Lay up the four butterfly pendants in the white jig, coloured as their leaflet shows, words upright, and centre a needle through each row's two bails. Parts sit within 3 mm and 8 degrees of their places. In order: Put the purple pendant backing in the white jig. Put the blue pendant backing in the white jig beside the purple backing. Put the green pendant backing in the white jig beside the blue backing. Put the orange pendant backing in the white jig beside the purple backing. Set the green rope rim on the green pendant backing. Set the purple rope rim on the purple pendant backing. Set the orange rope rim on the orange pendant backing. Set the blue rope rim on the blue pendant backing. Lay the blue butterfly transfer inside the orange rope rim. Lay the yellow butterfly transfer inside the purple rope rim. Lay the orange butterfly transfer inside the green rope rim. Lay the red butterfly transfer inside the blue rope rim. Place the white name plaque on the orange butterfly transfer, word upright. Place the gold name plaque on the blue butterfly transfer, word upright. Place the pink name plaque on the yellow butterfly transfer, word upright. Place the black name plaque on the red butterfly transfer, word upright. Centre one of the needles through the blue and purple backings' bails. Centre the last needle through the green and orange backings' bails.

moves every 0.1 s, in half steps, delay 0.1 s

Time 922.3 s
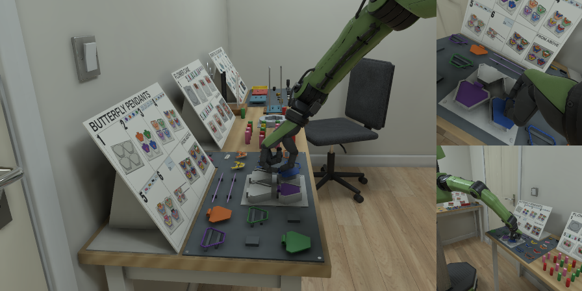C519 R536596478509597478401512511000t518539606i518558608m507544568r490541560e591495453

hold
hold
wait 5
R500504500501504504500
R498508500500506508500
R500510498500508508500
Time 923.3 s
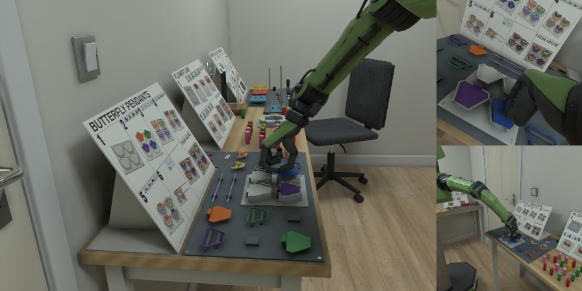C519 R536597478506597478401509513000t518539606i518558608m507544568r490541560e593496453

R502508498501506506500
R500506498503504504500
R500506500503504504500
hold
R500502500500500500500
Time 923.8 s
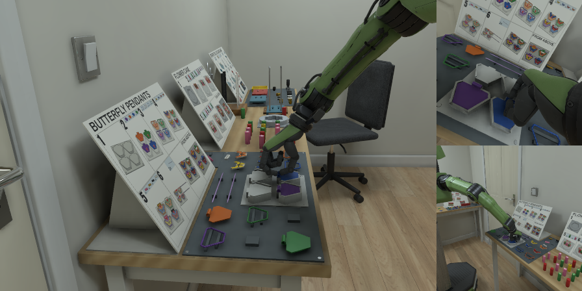C519 R536598478502598479402505517000t518539606i518558608m507544568r490541560e596498453

hold
hold
Rt500501499i500499499
Rt500501500i500499500
Rt500499500i500501500
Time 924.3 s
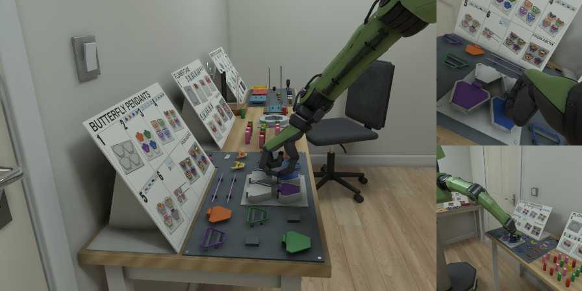C519 R536598478502598479402506517000t518539606i518558608m507544568r490541560e596498453

Rt500498500i500502500
Rt500496501i500504500
Rt500495500i500502500m500500501r500500501
Rm500500503r500499503
Rt500497500m500500505r500499504
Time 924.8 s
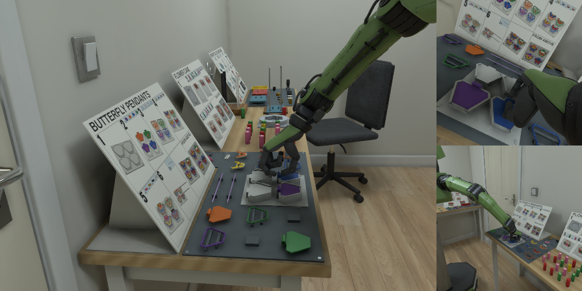C519 R536598478502598479402506517003t518534606i518561608m507544569r490541561e596498453

Rr500500504
Rm499500503r500500503
hold
hold
R500496500m500500501
R500488500e500488500
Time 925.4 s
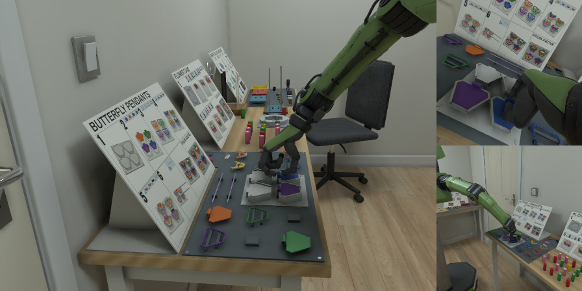C519 R536598478502598479402506517004t518533606i518561608m506543574r490540566e596498453

R500480500e500480500
R502482498e502482500
hold
hold
hold
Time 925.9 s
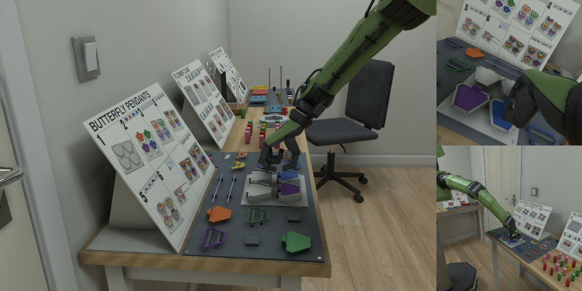C519 R536595478502598479402506517004t518533606i518561608m506543574r490540566e596495453

R498500500
hold
R498498492498498498500t500498500i499502500
R495496475491494496500
R490494453486490493500
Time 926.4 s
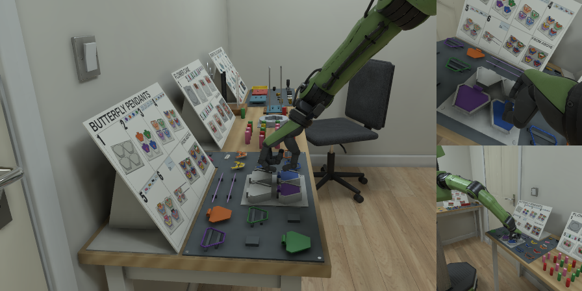C519 R536595477503597478402507516006t518532606i518562608m506543574r490540566e596495453

R490494431481488490500
R490498412479488486500
R490504404483490487500
R486510403488492490500
R483512401494496493500
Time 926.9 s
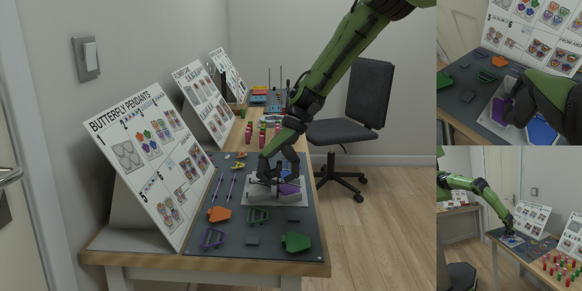C519 R533595453516591463402519503007t518531606i518563608m506543574r490540566e587489453

R481512402501500496500
R481508402506502501500
R482502406511504506500
R484496413514508509500
R486486421516510509500
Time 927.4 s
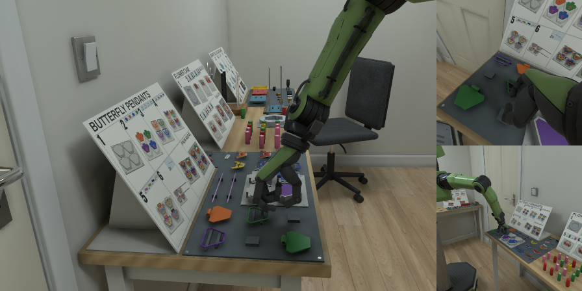C519 R528597427514594469402517508007t518531606i518563608m506543574r490540566e583487452

R490478431517510511500
R491470438519510510500
R495464446519510510500
R501464455515508511500
R503470465510506508500
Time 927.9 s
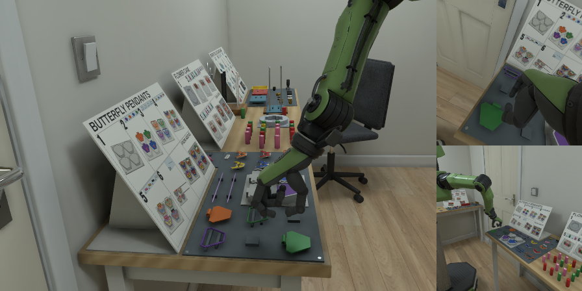C519 R526589412503599483402506518007t518531606i518563608m506543574r490540566e583486452

R503478477505504503500
hold
R499498496
hold
hold
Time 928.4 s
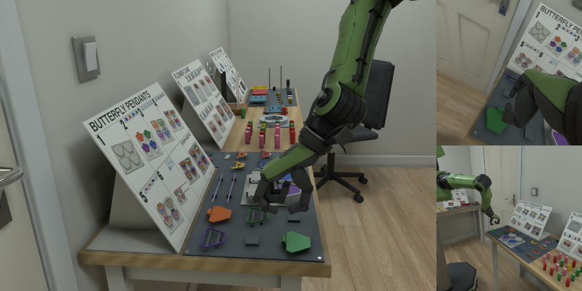C519 R526587409501599485402504520007t518531606i518563608m506543574r490540566e582486452

R500504500
R500516500e506520501
R500534500e509536502
R500546500e506546501
R500548498e502548500
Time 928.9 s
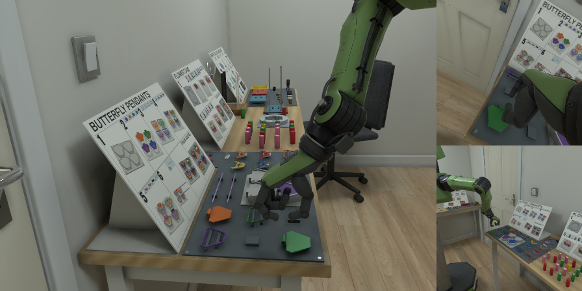C519 R526593409501599485402504520007t518531606i518563608m506543574r490540566e583492452

R498542498e498544500
R498528498e498530500
hold
hold
hold
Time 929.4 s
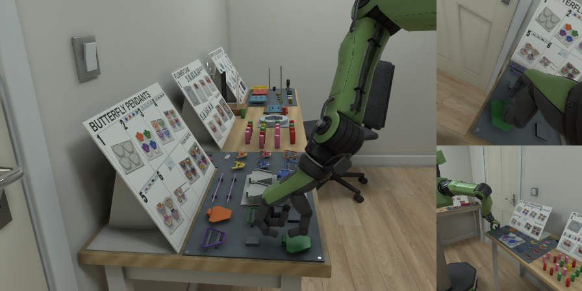C519 R526599409501599485402504520007t518531606i518563608m506543574r490540566e583498452

hold
hold
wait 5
R500504500
R500514500e500516500
R500518498e502522502
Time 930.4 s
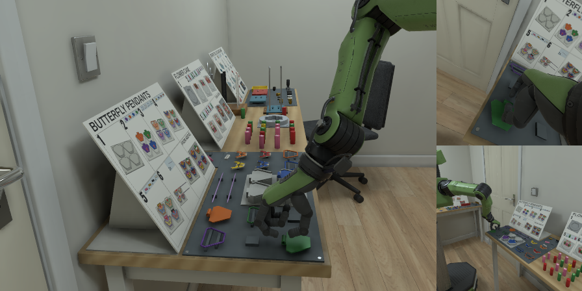C519 R526600409501599485402504520007t518531606i518563608m506543574r490540566e583499452

R500512498e502516500
hold
R500500500
hold
hold
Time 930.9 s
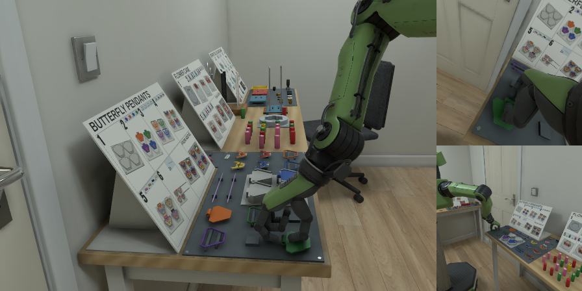C519 R526602409501599485402504520007t518531606i518563608m506543574r490540566e582501452

Rt500504501i501495500
hold
Rt500504500i501495500
Ri500495500
Ri500500499
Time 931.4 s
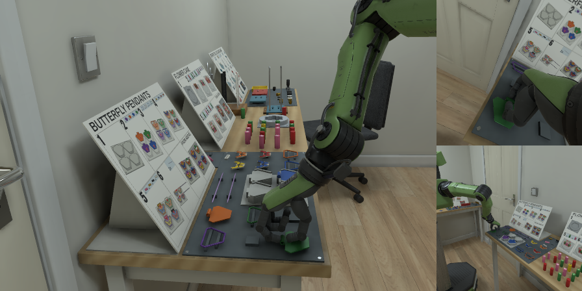C519 R526602409501599485402504520000t518536606i519558608m506543574r490540566e582501452

Rt500501500
Rt500502501
R500500500500500502500t500503501
hold
Rt500503500
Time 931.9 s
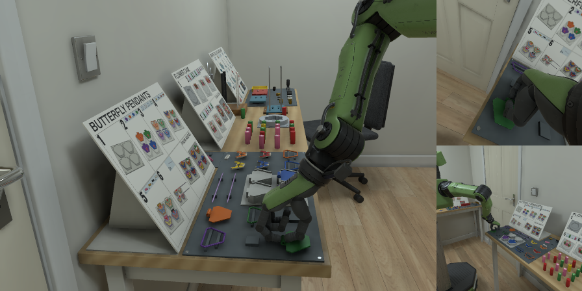C519 R526602409500599485402503520000t518539606i519559607m506544574r490540566e583502452

Rt499500500
Rt500500499i500498500m500500499
Rt500502498i500496498m500500497r500500497
hold
Rt501504498i501496498m500500497r500500497
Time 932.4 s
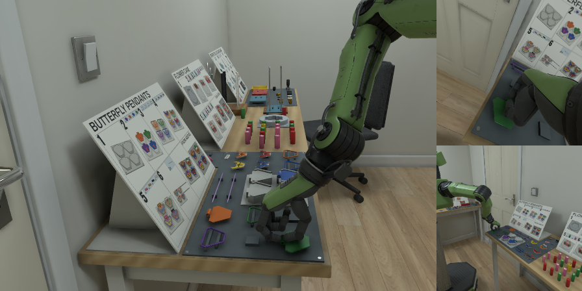C519 R526602409500599485402503520000t518539606i518558607m506544572r490540563e584502452

Rm500500497r500500497
Rt500502499i500498499m500500497
Rt500501500i500499500m500500497r500500497
Rm500500497r500501498
R500498500m500500499r500501499
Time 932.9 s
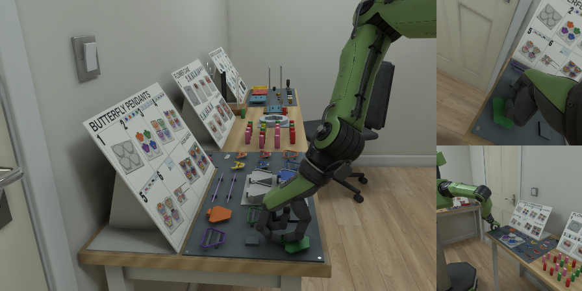C519 R526602409500599485402503520000t518539606i519558608m506544567r490540559e584502452

R500488500i500498499e496486499
R500470500r500500501e496468499
R502454500e496456499
R502446500t500502499m500500501e496452499
R502444500e496452499
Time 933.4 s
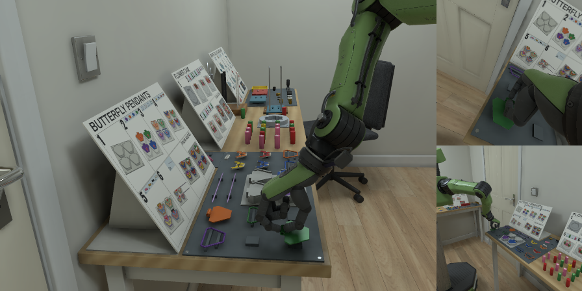C519 R526593409500599486402503520000t518539606i518558607m506544567r490541560e583493452

R500446502e498454498
R501456504e500456500
R503472504e504468501
hold
hold
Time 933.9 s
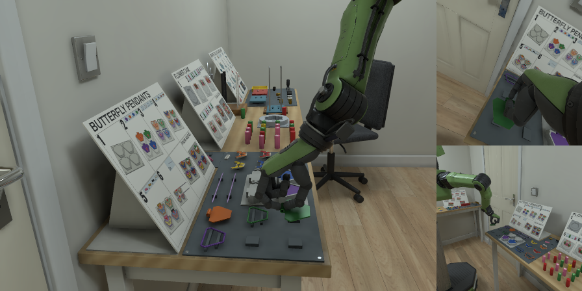C519 R526584409500599486402503520000t518539606i518558607m506543568r490541560e583484452

hold
hold
hold
R490508519
R478516541498498500500
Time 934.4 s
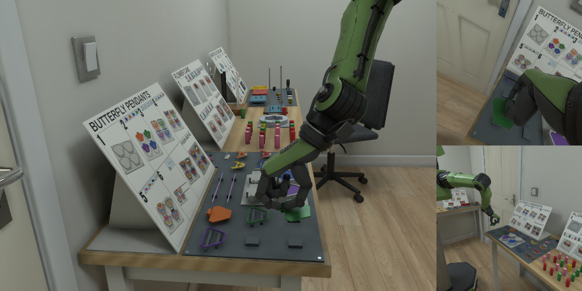C519 R525585410500599486402503520000t518539606i518558607m506543568r490541560e583484452

R467522566494496499500
R465522585494496499500
R465518597494498499500
R470508602494498499500
R477498605494498501500t500503499i501497499m500500499
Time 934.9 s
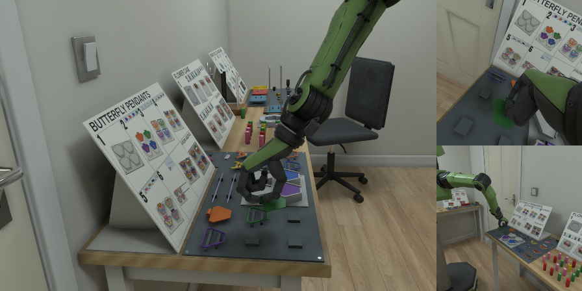C519 R517590433502598480402505517000t518539606i518558607m506544568r490541560e582484452

R483490604496498501500t500503498m500501498r500501499
R491482604496498501500t500504498r500501498
R495476603496498499500i500496498m500501498
R501468600m500500497r500501498
R506462597498498500500m500500497r500501498
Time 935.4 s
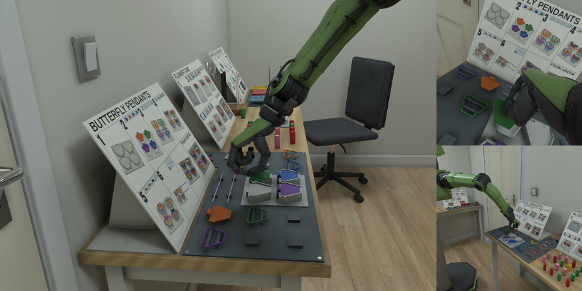C519 R514585461502597476401506515000t517539606i518558608m506545565r490542558e583483452

R513458591498498500500
R515456583
R514460565498500500500
R511470545
R506484521t500502499i501498499m500500501r500500501
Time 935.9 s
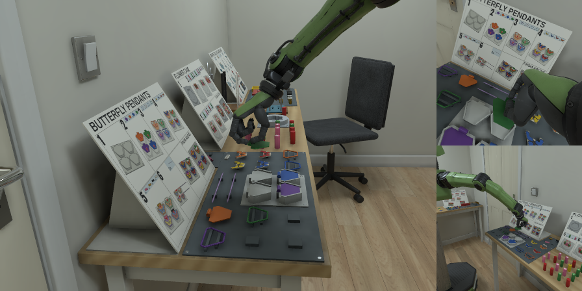C519 R518574480502597474401505514000t517539606i518558608m506545563r490543556e583484452

R503494505m500500503r500499502
R500500500500500498500m500500504r500499503
Ri500498499
hold
hold
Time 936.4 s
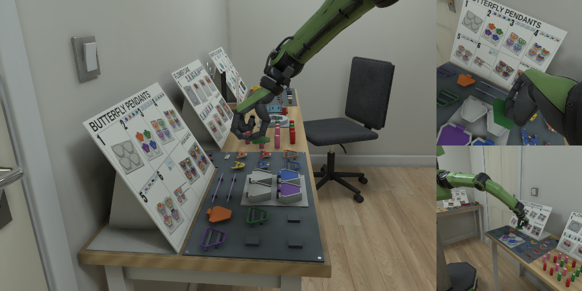C519 R518574481502597474401506514000t517539606i519558608m506544567r490542559e583483452

R500508498e500512500
R500524498e500526500
R500540500e500538500
R498552502e502546500
R498556502e502548502
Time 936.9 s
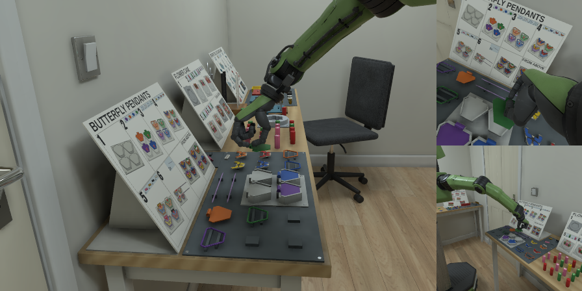C519 R518581481502597474401506514000t517539606i519558608m506544567r490542559e583491452

R498550500e502546500
R498546500498498500500e500544500
R498546502e500544500
R498542502e500544500
R498528502e498536498
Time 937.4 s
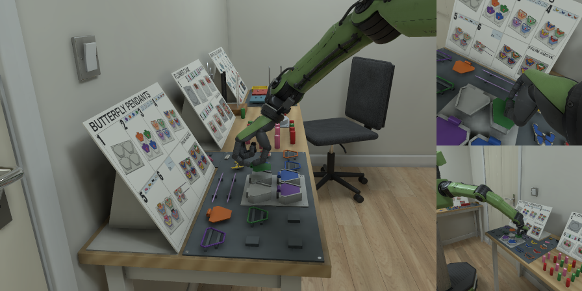C519 R518594481502597474401506514000t517539606i519558608m506544567r490542559e583503452

hold
hold
hold
hold
hold
R500502500
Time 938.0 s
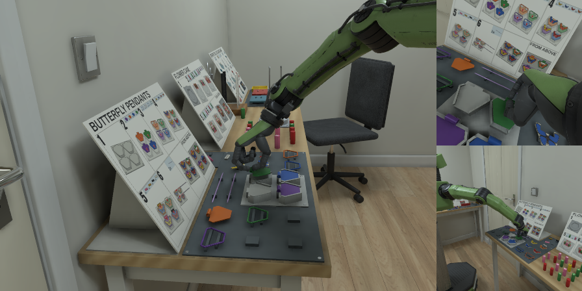C519 R518595481502596474401506514000t517539606i519558608m506544567r490542559e583505452

hold
hold
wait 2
R500508500502502500500
R500514500504502501500
R500514498504502501500
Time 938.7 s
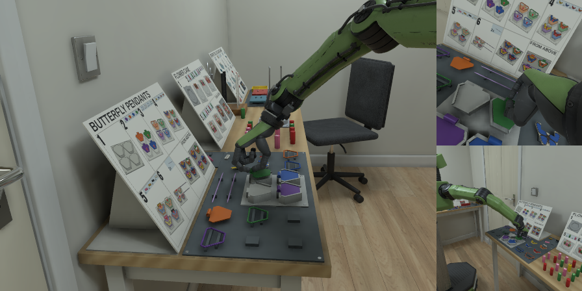C519 R518597481502597475401506515000t517539606i519558608m506544567r490542559e583506452

R500508498504502501500
R500504500
hold
hold
hold
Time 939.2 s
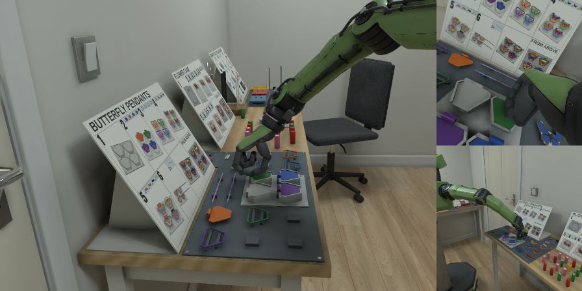C519 R518598481501597477401505516000t517539606i519558608m506544567r490542559e584506452

Rt500501499m500500501r500499501
Rt500501500i500499500r500500501
Rt500499500i500501500m500500499r500501500
Rt500498500i500502500m500500499r500501499
Rt500496500i500504500
Rt500495500i500503500m500500502r500499501
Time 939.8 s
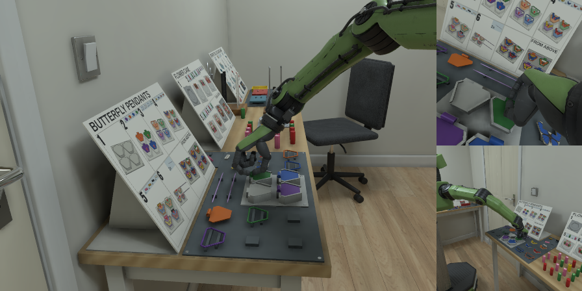C519 R518598481501597477401505516000t517538606i519559608m506544567r490542560e583506452

Rt500496500m500499505r500498504
Rt500497500m500500505r500499505
Ri499500500m500500505r500499504
Rm500500503r500500503
hold
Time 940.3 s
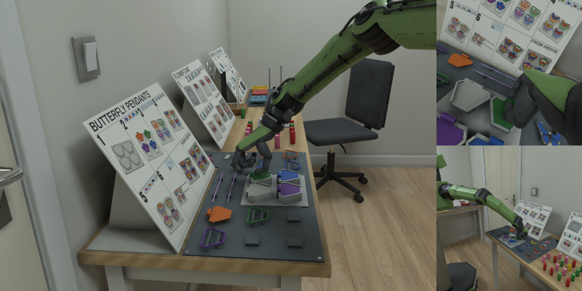C519 R518598481501597477401505516005t517533606i518562608m506544573r490541565e583506452

Rr500500501
hold
R500498498t500499500
R500492498498498498500m500500501
R495484495494498499500
R479484480494498501500
R460486463499496504500
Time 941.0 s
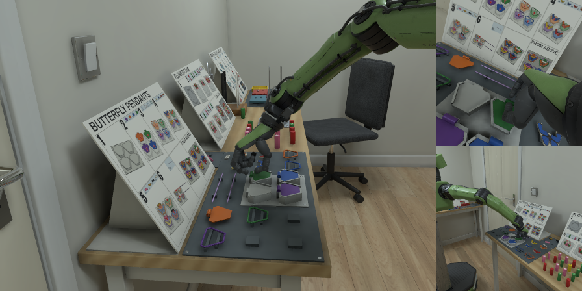C519 R517596480502597474401505514005t517532606i518562608m506543574r490541566e582505452

R446488446501496506500
R437488434501498506500
R440490427504500507500
R443488424504500509500
R449486421504500509500
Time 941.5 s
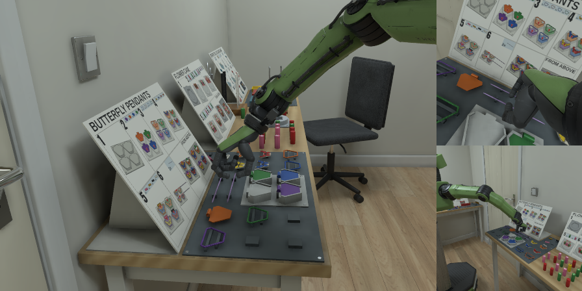C519 R502594464497597476401500512006t517532606i518562608m506543574r490541566e577500451

R454484418506502509500
R458482419506502509500
R468480423504500507500
R477482439502500508500
R487486458501500506500
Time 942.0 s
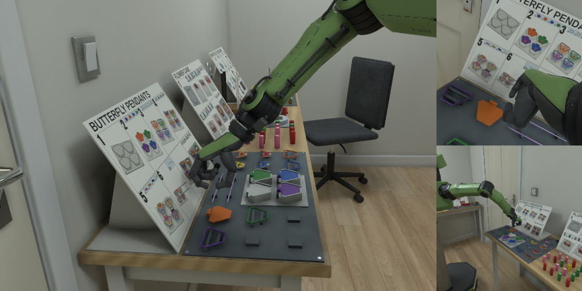C519 R491589443490597480401492513006t517532606i518562608m506543574r490541566e573494449

R495492478
R498496492
hold
hold
R500504500
R500518500e500518500
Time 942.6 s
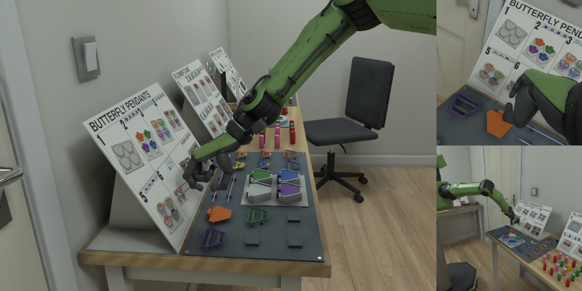C519 R489588439488597480401490513006t517532606i518562608m506543574r490541566e572494449

R500534500e500534500
R500544500e500542500
R500544500e500542500
R500532500e500532500
R500514500e500514500
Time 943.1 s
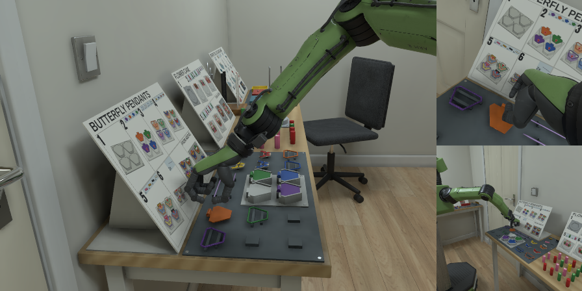C519 R490597439488597480401490513006t517532606i518562608m506543574r490541566e572504449

hold
hold
hold
hold
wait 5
R500496498
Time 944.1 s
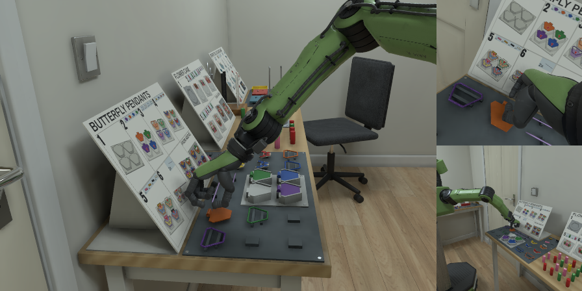C519 R490598439488597480401490513006t517532606i518562608m506543574r490541566e572504449

R500484498e500484500
R500466500e500468500
R500456500e500458500
R502458500e500458500
R502470500e500470500
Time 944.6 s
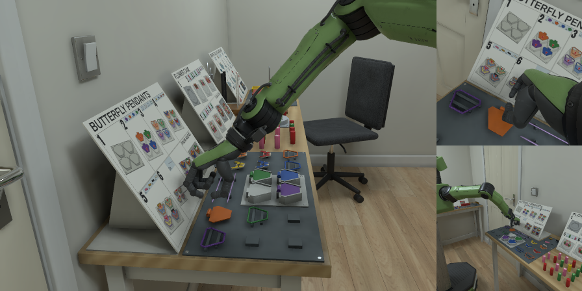C519 R489590439488597480401490513006t517532606i518562608m506543574r490541566e572496449

hold
hold
hold
hold
hold
R512512498499498496500
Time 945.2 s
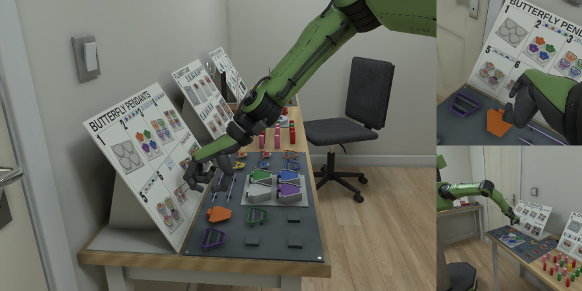C519 R490588439488597480401490513006t517532606i518562608m506543574r490541566e572494449

R523526495500498492500
R536540495500496490500
R542544493499496488500
R538538494499496488500
R528526496500496492500
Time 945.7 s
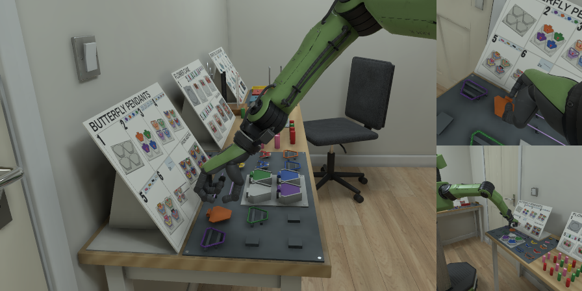C519 R498597438496598480401498510006t517532606i518562608m506543574r490541566e572497449

R516514497499498496500
R506506499500500498500
hold
hold
hold
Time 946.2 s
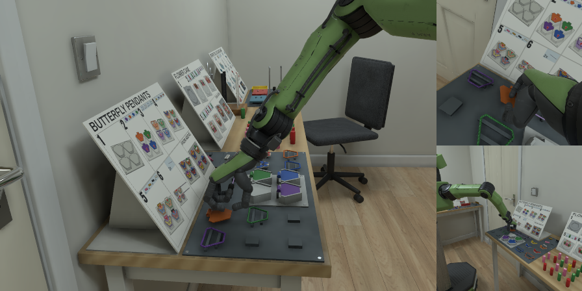C519 R501600438500598480400501509006t517532606i518562608m506543574r490541566e572497449

hold
R498504498504502499500
R497508496507504496500
R499508496507504496500
R500506498505504497500
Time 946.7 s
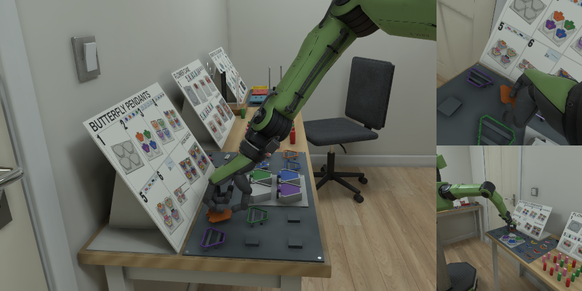C519 R500601438501599483401503511006t517532606i518562608m506543574r490541566e570496448

R500504500504504497500
R500502500504502497500
R500502500i500501500
hold
hold
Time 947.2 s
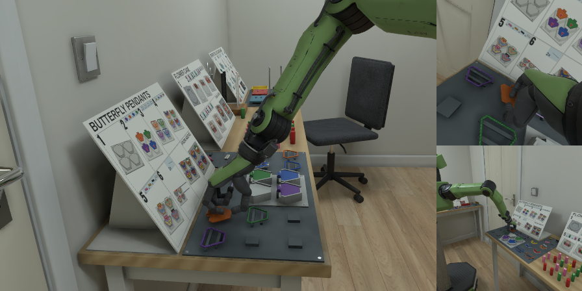C519 R500602438502599486401504513006t517532606i518562607m506543574r490541566e567495447

R504502497498500500500
R507502494498498502500
R509502492496498503500
R509502492496498503500
hold
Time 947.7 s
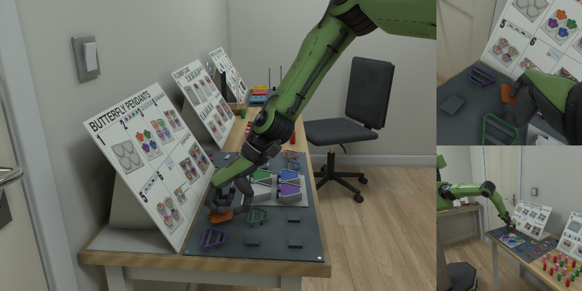C519 R502602437501599484401502512006t517532606i518562607m506544574r490541566e570497448

hold
Ri499501501
hold
R500500500t500499500
R500498502496498503500i499502501
R500494502495498503500
R493486504493496506500i499502501
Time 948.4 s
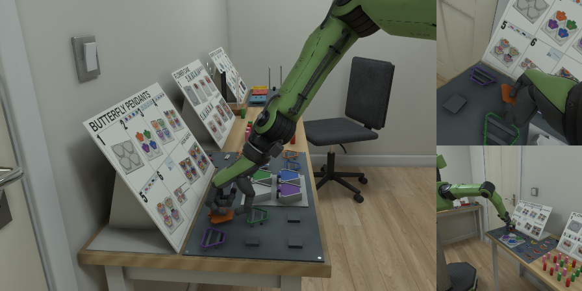C519 R502601436499598482401501511007t517531606i518563608m506544574r490541566e573498449

R482474504491496508500i500499500
R464460505496500511500
R454452506501504512500i500499499
R458458505502504510500
R472470504502504508500
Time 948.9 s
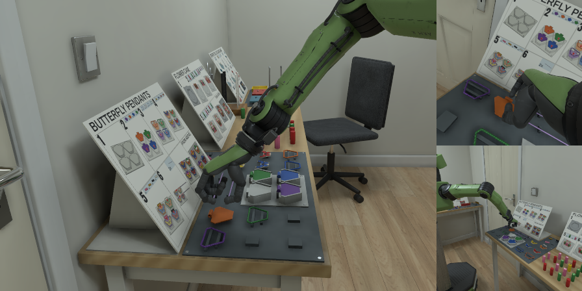C519 R494592438491597479401493511007t517531606i518563608m506544574r490541566e573496449

R486484503
hold
hold
hold
R500504498
R500516500e502520502
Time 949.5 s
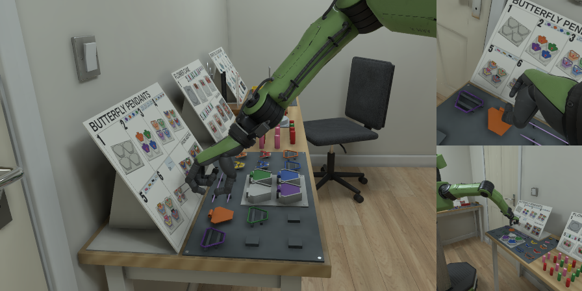C519 R491590438488597480401491512007t517531606i518563608m506544574r490541566e573495449

R500532500e502534502
R500542500e502542500
R498538498e500540500
R498524498e500528500
R500508500
